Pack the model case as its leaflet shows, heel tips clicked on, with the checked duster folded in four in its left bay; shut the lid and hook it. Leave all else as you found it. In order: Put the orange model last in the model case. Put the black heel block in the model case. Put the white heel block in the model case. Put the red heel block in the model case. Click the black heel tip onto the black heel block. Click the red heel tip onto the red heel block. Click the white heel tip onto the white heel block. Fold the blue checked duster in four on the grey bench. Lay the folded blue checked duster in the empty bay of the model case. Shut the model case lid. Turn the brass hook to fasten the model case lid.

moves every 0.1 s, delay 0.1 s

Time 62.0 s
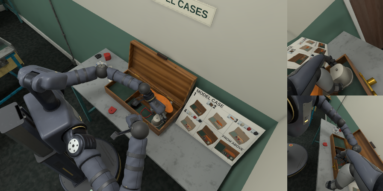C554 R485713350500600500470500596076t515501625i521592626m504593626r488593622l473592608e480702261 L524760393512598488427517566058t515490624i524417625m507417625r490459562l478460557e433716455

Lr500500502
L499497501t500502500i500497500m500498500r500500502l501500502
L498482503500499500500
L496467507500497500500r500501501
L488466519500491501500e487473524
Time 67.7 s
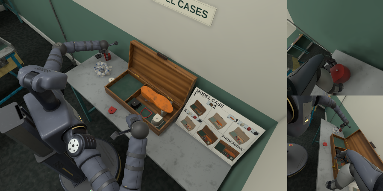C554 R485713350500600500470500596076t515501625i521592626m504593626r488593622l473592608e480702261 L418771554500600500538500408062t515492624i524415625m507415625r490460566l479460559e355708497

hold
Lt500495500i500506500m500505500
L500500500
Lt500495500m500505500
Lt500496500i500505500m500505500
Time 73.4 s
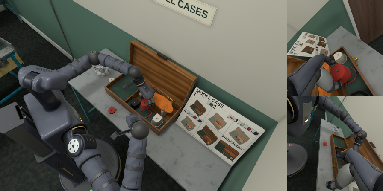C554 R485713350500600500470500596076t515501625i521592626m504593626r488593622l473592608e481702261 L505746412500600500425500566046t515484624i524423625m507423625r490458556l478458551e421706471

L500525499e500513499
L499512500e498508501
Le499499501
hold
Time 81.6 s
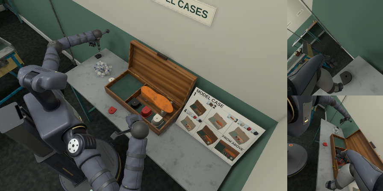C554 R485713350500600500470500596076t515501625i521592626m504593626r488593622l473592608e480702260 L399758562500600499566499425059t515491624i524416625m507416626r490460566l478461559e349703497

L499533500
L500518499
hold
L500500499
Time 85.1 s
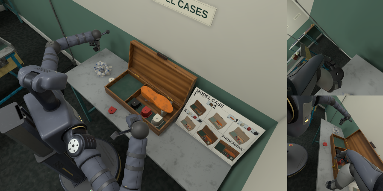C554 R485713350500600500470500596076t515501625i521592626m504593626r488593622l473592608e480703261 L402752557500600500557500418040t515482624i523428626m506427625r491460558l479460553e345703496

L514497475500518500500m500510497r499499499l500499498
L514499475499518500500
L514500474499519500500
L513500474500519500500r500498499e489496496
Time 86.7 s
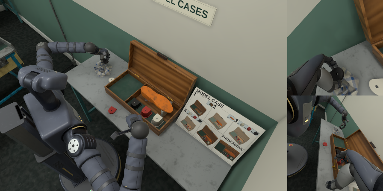C554 R485713350500600500470500596076t515501625i521592626m504593626r488593622l473592608e481703261 L426749514500600500452500412040t515482624i524428625m506427625r490457556l478458551e332703492

L513499475499518499500
L514499475499519500500e504497501
L514499475500519500500e505496501
L514499474500518500500e505496502
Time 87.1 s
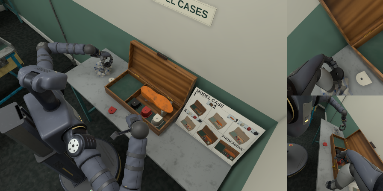C554 R485713350500600500470500596076t515501625i521592626m504593626r488593622l473592608e480702261 L432749503500600500430500429040t515482624i524428625m506427625r490457556l478458551e333703493

L513499474500518500500t500479496i499510498
L513499475500518500500
L513500476499518500500
L513499477499517499500
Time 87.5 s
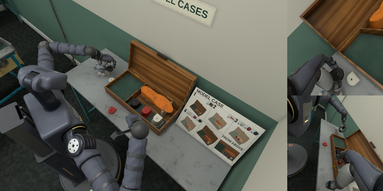C554 R485713350500600500470500596076t515501625i521592626m504593626r488593622l473592608e480702261 L437748492500600500413500451040t514482624i524429625m506427625r490457556l478458551e336702494

L511499480500515499500
L509500484500512500500
L505500491500507500500
hold
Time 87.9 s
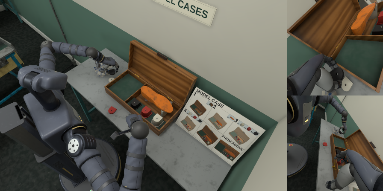C554 R485713350500600500470500596076t515501625i521592626m504593626r488593622l473592608e480702261 L442748483500600500404500472040t514482624i524429625m506427625r490457556l478458551e340702495

hold
hold
B500500499
L500500499 B500500490
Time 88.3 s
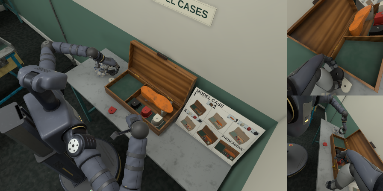C554 R485713350500600500470500596076t515501625i521592626m504593626r488593622l473592608e480702261 L443748483500600500404500474040t514482624i524429625m506427625r490457556l478458551e340702495

B500500475
R500500499 L501499499 B500500457
B500500444
R500500498 B500500435
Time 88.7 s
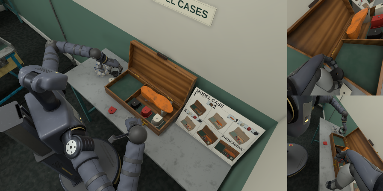C554 R484713344500600500477500597076t515501625i521592626m504593626r488593622l473592608e474702254 L451748479500600500402500480040t514482624i524429625m506427625r490457556l478458551e349702497

L501500499 B500500433
B500500436
Lt502479496 B500500446
B500500459
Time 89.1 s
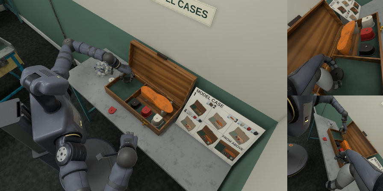C554 R479713323500600500496500600076t515501625i521592626m504593626r488593622l473592608e451703238 L473748462500600500400500499040t514482624i524429625m506427625r490457556l478458551e377702501

L499500501 B500500476
R500500501
R500500502 L498500502
hold
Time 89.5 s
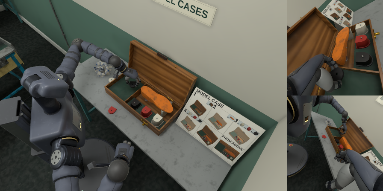C554 R476713315500600500505500600076t515501625i521592626m504593626r488593622l473592608e441703233 L481748454500600500400500508040t514482624i524429625m506427625r490457556l478458551e389702501

hold
hold
L501495491500506500500
L503492482500512500500
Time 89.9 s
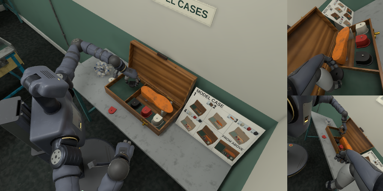C554 R476713316500600500504500600076t515501625i521592626m504593626r488593622l473592608e441702233 L481748455500600500400500507040t514482624i524429625m506427625r490457556l478458551e388702501

L505493475500516500500
L505497472500517500500
L505499471500518500500
L504500472500519500500
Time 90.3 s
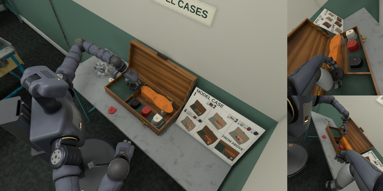C554 R476713316500600500504500600076t515501625i521592626m504593626r488593622l473592608e441702233 L482746445500600500404500528040t514482624i524429625m506427625r490457556l478458551e394701500

L504501472499519500500
L504503472499518500500
L505509472500517500500e522502494
L504516474500516500500t503479496e520503494
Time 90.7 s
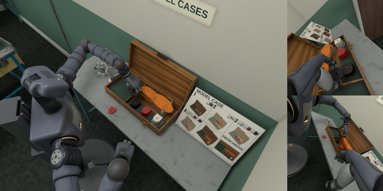C554 R476713316500600500504500600076t515501625i521592626m504593626r488593622l473592608e441702233 L484746433500600500416500554040t514482624i524429625m506427625r490457556l478458551e403702498

L503523482500512500500
L501526491500506500500
L500518497499502500500
hold
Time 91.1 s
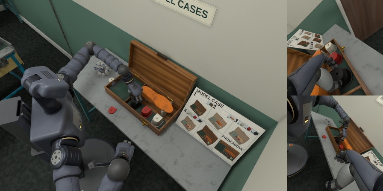C554 R476713316500600500504500600076t515501625i521592626m504593626r488593622l473592608e442703233 L486755425500600500426500568040t515482624i524428625m506427625r490457556l478458551e410704496

hold
hold
hold
hold
L500501499500503499500
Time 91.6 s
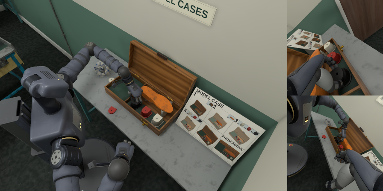C554 R476713316500600500504500600076t515501625i521592626m504593626r488593622l473592608e442703233 L486757425500600499427500568041t516484625i524428625m506427625r490457556l478458551e410705496

L500502498500505499500
L500503498501504500500t500478495
L500504499501503500500
L500504500
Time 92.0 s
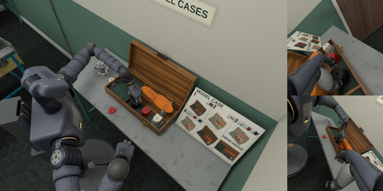C554 R476713316500600500504500600076t515501625i521592626m504593626r488593622l473592608e442703233 L486758424500600500430501572041t516484625i524428626m506427625r490457556l478458551e411706495

L499503500
hold
hold
hold
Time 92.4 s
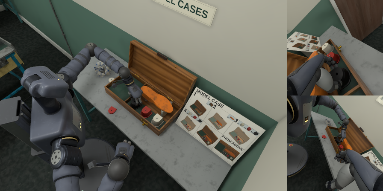C554 R476713316500600500504500600076t515501625i521592626m504593626r488593622l473592608e442703233 L486758424501600500431501573042t514484624i524428625m506427625r490457556l478458551e411706495

Lt501488498i499505499m500505498
Lt500499500i500500501m500501500
Lt500501500i500498500m500499500
Lt500503500i500498500m500497500
Lt500503500i500497499m500496500
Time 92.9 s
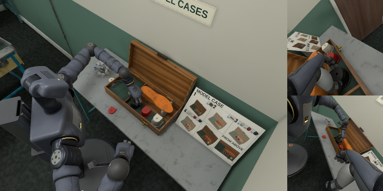C554 R476713316500600500504500600076t515501625i521592626m504593626r488593622l473592608e442703233 L486759424501600500431500573045t514486624i524426626m506425625r490457556l478458551e411706495

Lt500504500i500493500m500495500r500501502l500501501
Lt500501500i500494500r500503503l500502505
Lt501499500r500501505l500501504
L500497500r500501503l501502504
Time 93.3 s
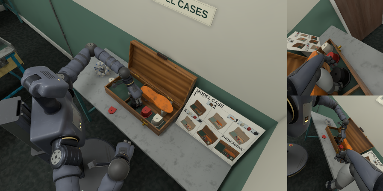C554 R476713316500600500504500600076t515501625i521592626m504593626r488593622l473592608e442703233 L486759424500600500431500573054t514489624i524420626m506420625r490458558l478459552e411706495

L500493501r500500502l501501504
L500490501500498500500t500499500r500499504l501501504
L499490501500495501500r500500504
L499493501500495500500r500500502
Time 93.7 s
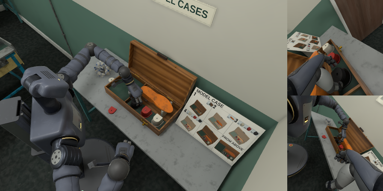C554 R476713316500600500504500600076t515501625i521592626m504593626r488593622l473592608e442703233 L486757424500600500430500572053t515487624i524419626m506420625r490459562l479461558e410706496

L500497501500497500500r500500502l500500501
Lr500501501
hold
Lr500501501
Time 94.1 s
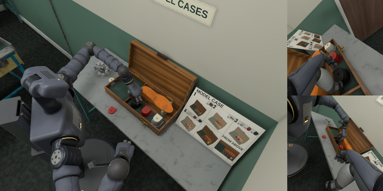C554 R476713316500600500504500600076t515501625i521592626m504593626r488593622l473592608e442703233 L485755425500600500427500568053t515487624i524419626m506420625r490459565l479461560e410705496

Lt500491500i500508500m500508500
Lt500488500i500512500m500512500
Lt500488500i500512500m500512500
Lt500490500m500505500
Lt500497500i500506500m500505500
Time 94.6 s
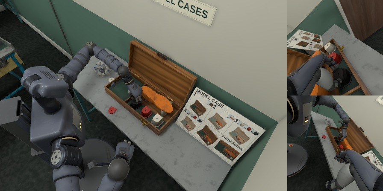C554 R476713316500600500504500600076t515501625i521592626m504593626r488593622l473592608e442703233 L485755425500600500427500568032t515477624i524430626m506430625r490460566l479461560e410705496

Lt500497500
Lt500497499i499504499m500504499
Lt500498500i500501500m500501500
L500501500
